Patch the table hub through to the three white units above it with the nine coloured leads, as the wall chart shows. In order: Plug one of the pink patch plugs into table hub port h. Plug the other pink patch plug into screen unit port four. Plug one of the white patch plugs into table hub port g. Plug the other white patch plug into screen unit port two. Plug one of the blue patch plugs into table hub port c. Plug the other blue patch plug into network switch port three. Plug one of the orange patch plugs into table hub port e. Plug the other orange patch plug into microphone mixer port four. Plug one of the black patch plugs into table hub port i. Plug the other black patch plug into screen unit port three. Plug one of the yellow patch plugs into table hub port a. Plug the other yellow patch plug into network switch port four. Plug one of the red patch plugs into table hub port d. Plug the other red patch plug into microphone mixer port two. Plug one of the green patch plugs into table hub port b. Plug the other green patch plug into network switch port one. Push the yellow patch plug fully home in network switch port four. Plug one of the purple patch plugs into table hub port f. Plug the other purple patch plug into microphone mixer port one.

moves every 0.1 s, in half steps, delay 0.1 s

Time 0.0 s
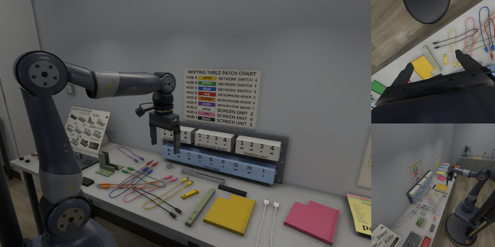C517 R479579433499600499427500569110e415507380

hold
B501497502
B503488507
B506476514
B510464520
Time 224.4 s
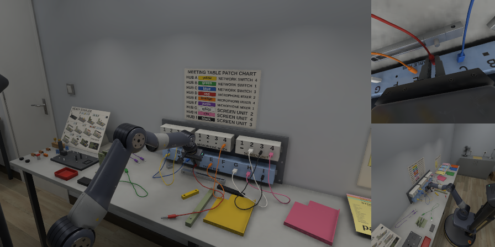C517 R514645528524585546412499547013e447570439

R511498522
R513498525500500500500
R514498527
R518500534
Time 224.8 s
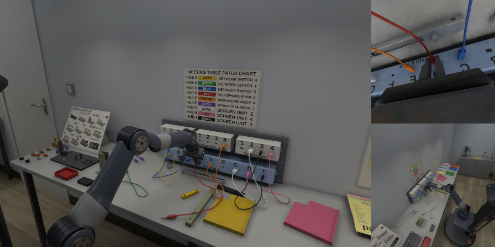C517 R515645531523586545412499548013e450573442

R514500527
hold
hold
R504498507
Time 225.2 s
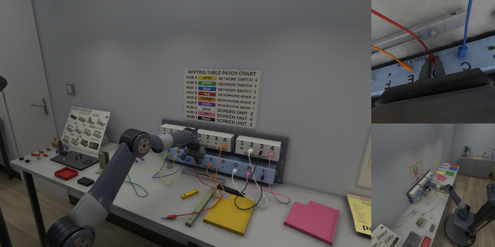C517 R517645533523587544412499547013e451576444

R499498498
R498498497
hold
hold
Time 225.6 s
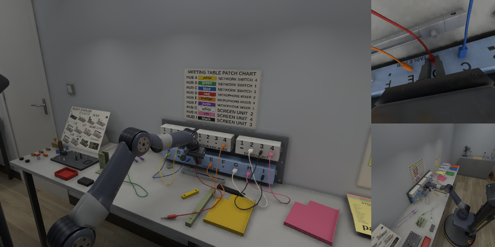C517 R517645533524586545412499548013e450575443

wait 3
R500496500502500499516
hold
R500498500
hold
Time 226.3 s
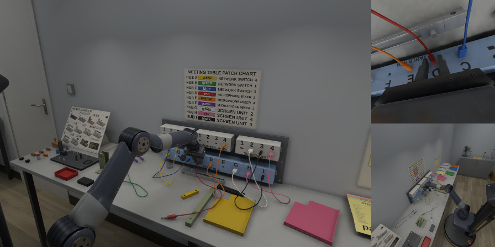C517 R517645534524586545412500548029e450575443

R500496496
R492478484500498500500
R486460469500492500500
R478458452500478500500
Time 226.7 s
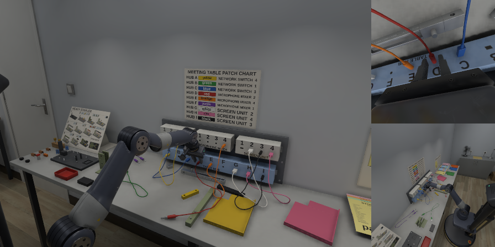C517 R516642532523586546411500546029e450573442

R475470438500462500500
R473478432500452500500
R473484432500448500500
R470490431500448500500
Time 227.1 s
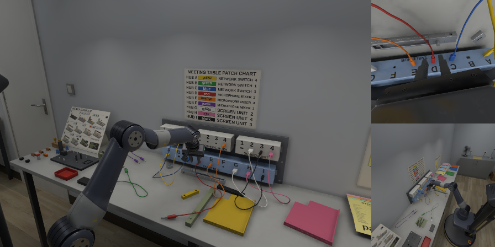C517 R509636517507586551401500514029e447563429

R472492430500448500500
R472492430500448500500
R472494430500448500500
R472494430499448498500
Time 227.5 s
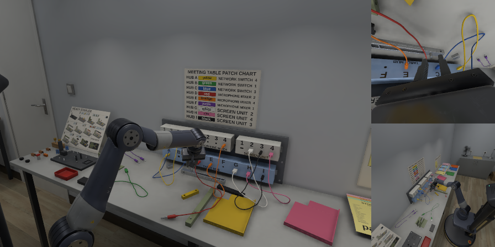C517 R503634502487585551403500475029e447560422

R473496428499448498500
R473498428498448501500
R474498425498448501500
R475500427500448500500
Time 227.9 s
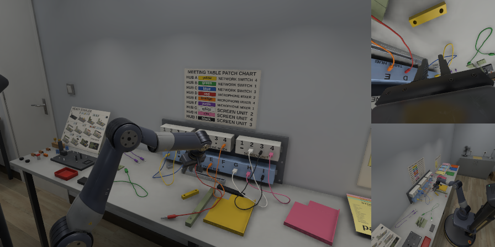C517 R497633486468585542420500440029e448558417

R475500427500448500500
R474502425498448501500
R474504425498450501500
R475508424500448500500
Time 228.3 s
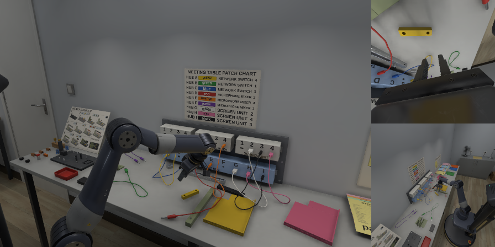C517 R491634470455585527449500414029e448558414

R476510426500448500500
R476514426498448501500
R478518425497448499500
R477524423499448498500
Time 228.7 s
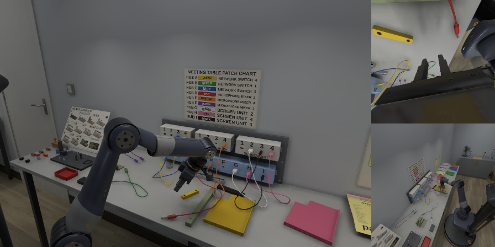C517 R487636456448585510481500402029e448557413

R479528426500450500500
R484530438498458501500
R487528452498466501500
R492518472500480500500
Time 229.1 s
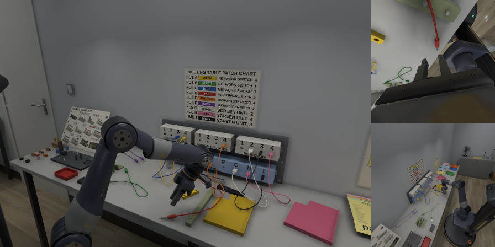C517 R482643440447585490518500402029e446556411

hold
hold
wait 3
R498500501
hold
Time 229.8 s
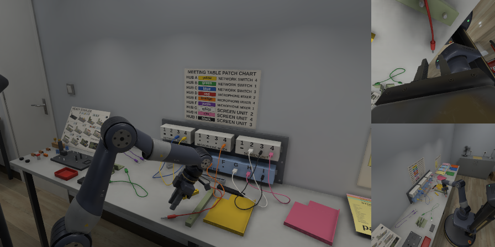C517 R482644439448585489521500402029e446556411

R500500500
R500500500
hold
R499502498501502497500
R501516495502516487500
R504532491504528476500
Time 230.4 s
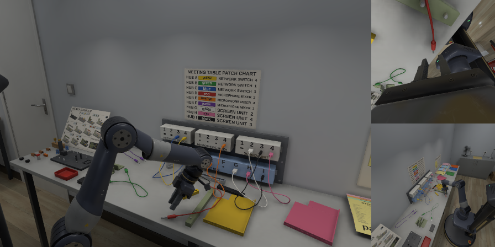C517 R482645439449586490519500402029e445555410

R504542491503528475500
R503546493501524478500
R502540496502514487500
R501526497500504496472
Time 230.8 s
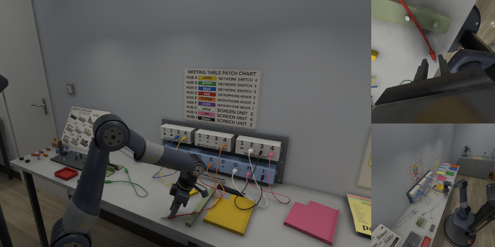C517 R483653438462593499501500400029e441553407

R500514500
R500504500500500500500
R499500498
R499498498
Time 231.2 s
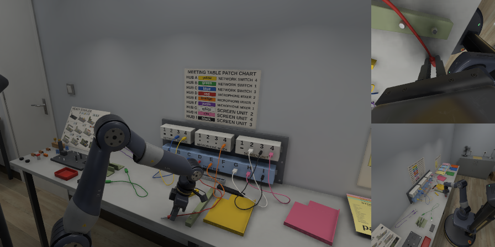C517 R483657437464593500499500400014e442553407

hold
hold
hold
R504470500500502500500
R508438502500506500500
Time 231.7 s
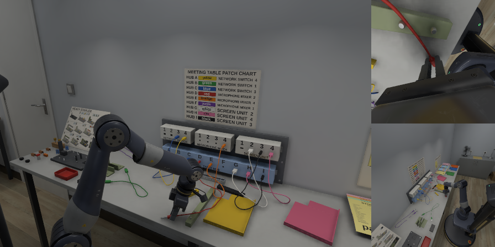C517 R483657437464593500498500400013e441553407

R506418510501512502500
R501410521501518502500
R496408540501526502500
R493416558500536504500
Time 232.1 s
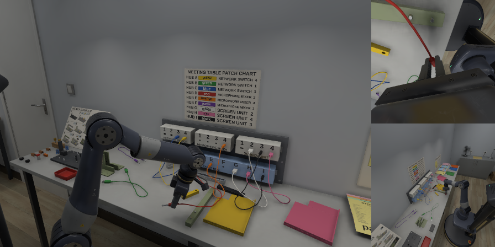C517 R484638441464593505487500401013e435550404

R494438571501546506500
R497460576503550505500
R500476577503552505500
R504486577505554504500
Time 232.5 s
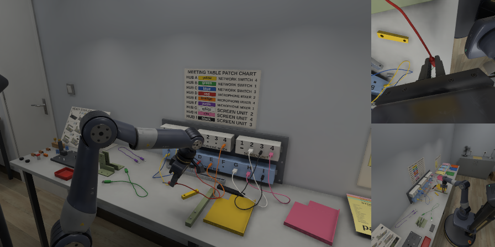C517 R484626457465592518454500411013e434550406

R510492575505554504500
R518490573505554504500
R523488570507554503500
R529486567507554503500
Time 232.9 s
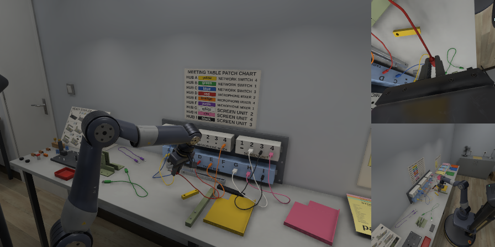C517 R487624473472590533423500436013e434550409

R535484565507554503500
R540484562505554501500
R543480560505554501500
R546480561505552501500
